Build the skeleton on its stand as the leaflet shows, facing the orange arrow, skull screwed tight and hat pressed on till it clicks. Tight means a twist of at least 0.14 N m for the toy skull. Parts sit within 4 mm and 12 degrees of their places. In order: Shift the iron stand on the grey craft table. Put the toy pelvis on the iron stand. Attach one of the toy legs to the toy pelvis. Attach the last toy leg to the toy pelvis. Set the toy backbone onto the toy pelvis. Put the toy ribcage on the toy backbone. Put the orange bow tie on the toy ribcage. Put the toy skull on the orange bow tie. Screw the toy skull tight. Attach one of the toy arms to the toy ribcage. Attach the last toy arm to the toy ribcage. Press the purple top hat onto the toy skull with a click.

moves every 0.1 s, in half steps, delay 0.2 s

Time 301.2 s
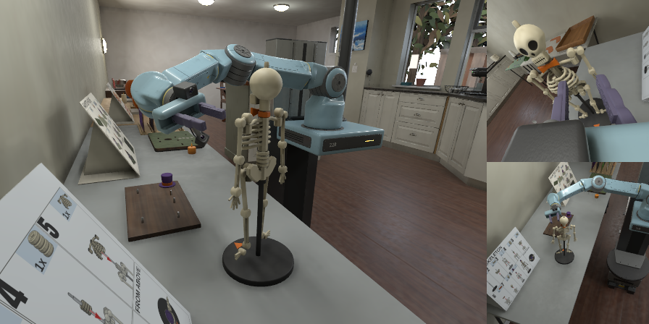C518 R490520371575513435435530430038e497496469

R452554581532502518500
R455558581537504519500
R460560582540508522500
R463558584538508523507
R463556587541510526500
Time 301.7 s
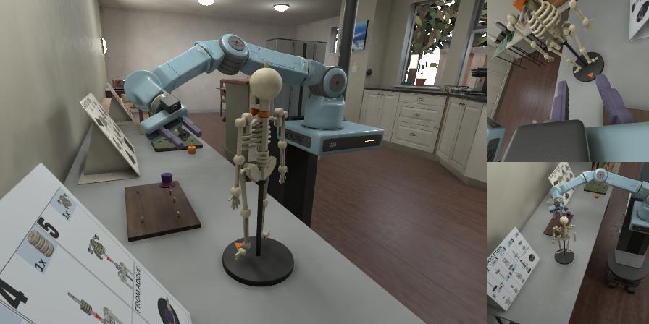C518 R476537396567547443426540446038e492486483

R461558589544512526500
R460554587544514529500
R459552589543516530500
R457552590542518531500
R456552589540518530500e516464503
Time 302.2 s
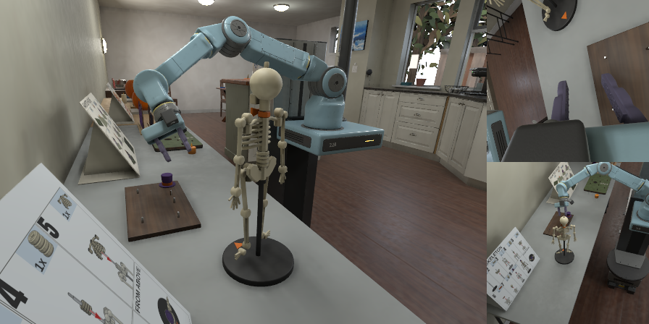C518 R466551417548578459413537469045e493475488

R456554586537518530500
R455556583534518531500
R457562579533518532500
R459566570530518532500
R469560553524514527500
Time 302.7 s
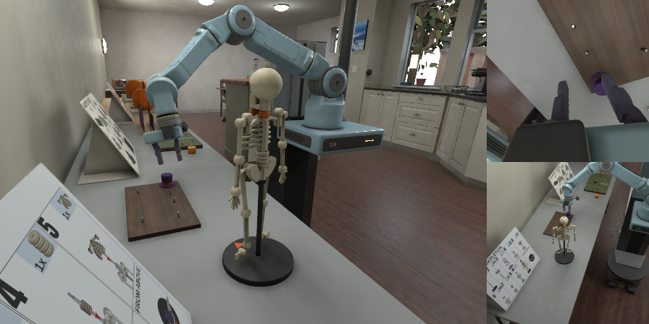C518 R454565442518597484402517496045e497466488

R478546534518510519500
R488526516509506511500
hold
hold
hold
